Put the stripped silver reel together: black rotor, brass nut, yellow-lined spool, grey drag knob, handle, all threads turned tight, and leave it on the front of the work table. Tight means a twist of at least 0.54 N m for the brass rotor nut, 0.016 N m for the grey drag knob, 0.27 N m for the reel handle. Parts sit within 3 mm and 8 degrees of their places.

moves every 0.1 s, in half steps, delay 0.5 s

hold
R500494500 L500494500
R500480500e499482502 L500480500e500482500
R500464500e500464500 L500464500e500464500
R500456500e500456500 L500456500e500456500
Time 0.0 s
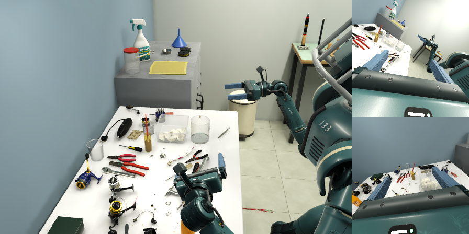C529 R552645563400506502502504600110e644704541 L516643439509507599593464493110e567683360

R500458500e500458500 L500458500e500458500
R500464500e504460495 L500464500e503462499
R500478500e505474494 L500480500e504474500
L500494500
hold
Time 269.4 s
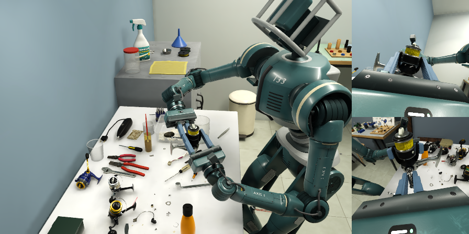C529 R511661492529545415407491464014e521650608 L512649486457456579589495545056e607694444

R500504500502500501500
R500502500511500505500
R500500500521500508500
R501498498524500509500
R501496498523500509500
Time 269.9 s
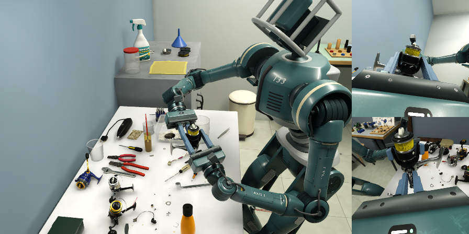C529 R511662491529545415407491464014e521650607 L512649486457456579589495545056e607694444

R501496498519500507500
R501498498513500504500
R501498498507500503500
hold
hold
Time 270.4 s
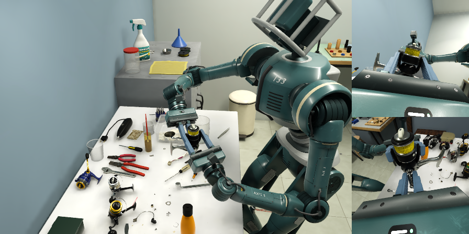C529 R511661491526558423408491463014e517642604 L512649486457456579589495545056e607694444

R500500500
hold
R501500498
R503500495
R503500493
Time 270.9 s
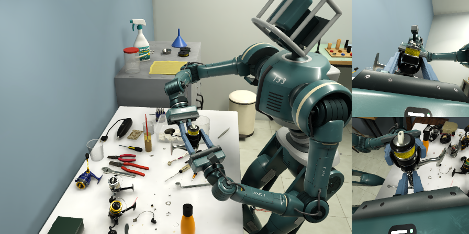C529 R511661491524565428408492462014e516639602 L512649486458456579589495545056e607694444

hold
hold
R501500498
hold
hold
hold
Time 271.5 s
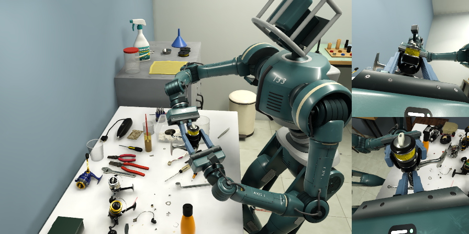C529 R511661490524565428408492462014e516640601 L512649486457456579589495545056e607694444

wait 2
R501500498511502468500
R501500498525504434500
R499502497528504423500
R499502497528506423500
R501500498528506423500 L501498503502500501500
R499500497530506423500
R499502497530506423500
R499502497529506421500
R501502498529506421500
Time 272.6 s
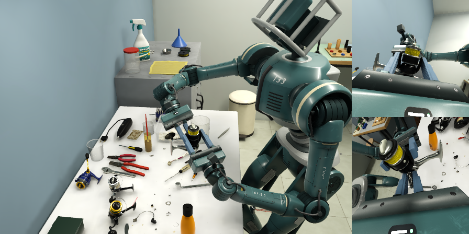C529 R511661490552558437415540466014e514641590 L512649486457456579589495545056e608694444

R501502498527506429500
R498500499516504457500
R498500499
R498500499501500498500
hold
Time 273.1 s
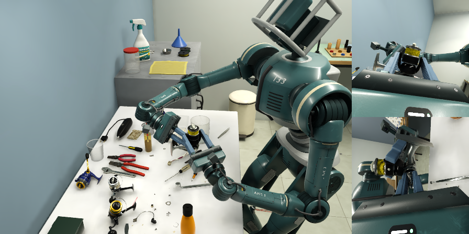C529 R511661489581523446466593488014e515648576 L512649486457456579589495546056e608694444

hold
hold
hold
hold
R500500500500502500516
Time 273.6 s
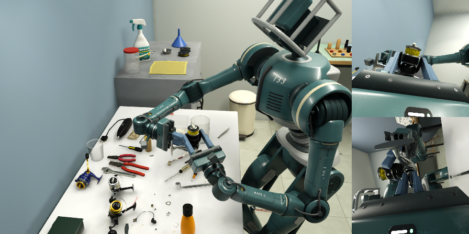C529 R511662489584506447492600498014e516650573 L512649486457456579589495546056e608694444

hold
R500500500
hold
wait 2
R498496499499500502500
R497496501497500505500
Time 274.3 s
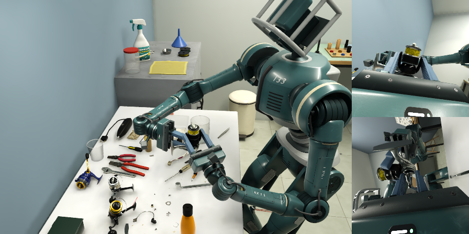C529 R511662489584506446492600498029e516651574 L512649486457455579589495545056e607694444

R490494506492500516500
R480488515486498533500
R467482527479498548500
R459478534473498560500e485456546
R458484542466502566517
R462498551458506564500
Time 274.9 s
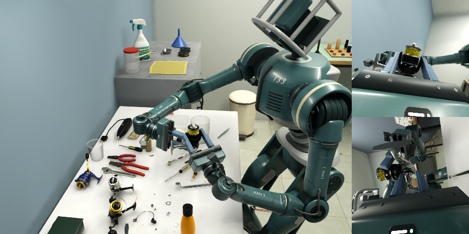C529 R511662490584509446488599497029e516649574 L512649486457455578589495545056e607694445

R477520553454508564500
R487534551453508566500
R491538551453508566500
R491534551458508564500
R491528547469508556500
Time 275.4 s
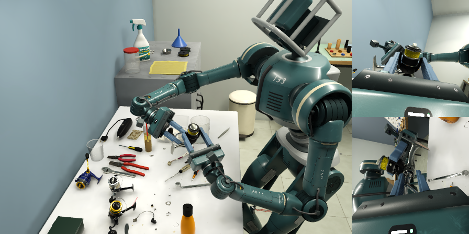C529 R503658496571538440440576477041e514642589 L512649487457456579589494545056e607694444

R493518534479506539500
R496510518490502522500
R499504506
hold
hold
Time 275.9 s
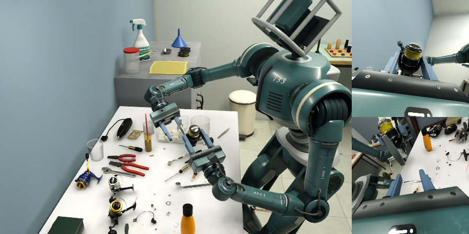C529 R499667511538543418408513464046e526651616 L512649486457456579589495545056e608694444

hold
hold
hold
hold
hold
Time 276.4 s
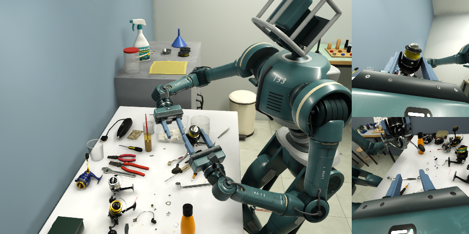C529 R499669514530543415406497465046e529652620 L512649486457456579589495545056e608694444

hold
hold
hold
hold
hold
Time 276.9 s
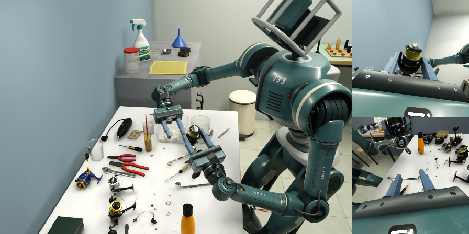C529 R499669514531543415406497465046e529652620 L512649486457456579589495545056e608694444

hold
hold
hold
hold
R502488496504502500480 L500500500498502499500
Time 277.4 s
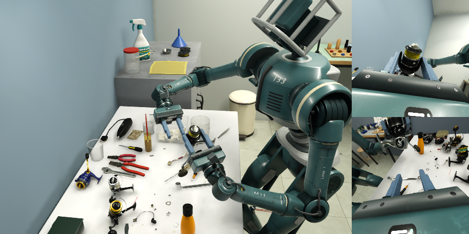C529 R499669514531543415406497465046e529652620 L512649486457456579589495545056e608694444

R507474490514506498500 L500500500495504497500
R511454481528508498500 L500500500488508497500
R514438476537510496500 L502500501484512497500
R517430473545514495500 L502500501483514494500
R520428472548518496500 L500500500483514494500
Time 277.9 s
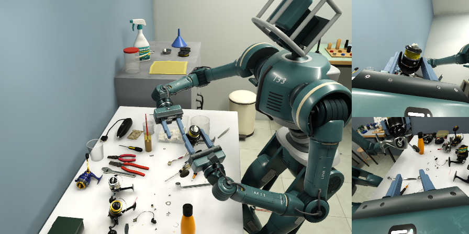C529 R499668514530543415406498465046e529651620 L512649486457456579589494545056e607694444

R520428467552522498500e454398429 L503500499483516494500
R520432463554524499500 L501500498483516494500
R523438456555526502500 L501500498480514495500
R525448452554528504500 L503500499480514495500
R526452446554530508500 L503500499483514494500
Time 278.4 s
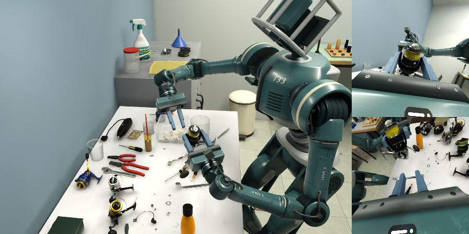C529 R502653508524567430403510476026e518633611 L512650486464468588593496536056e602689434

R525460443553530510500 L501500498483514494500
R523474447544526510500 L501500498483514494500
R518488458533520509500 L501500498485512495500
R513506473521514508500 L502500501488510497500
R506518487509506504500 L501500498492506498500
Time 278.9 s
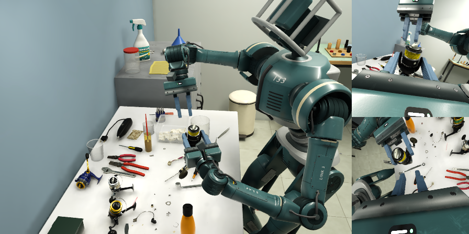C529 R509636497511594468401514507026e511605582 L513650486477486596597496523056e595682425

R502520496 L500500500
R500516500
R500508500 L500500500500500500500
hold
L500498500
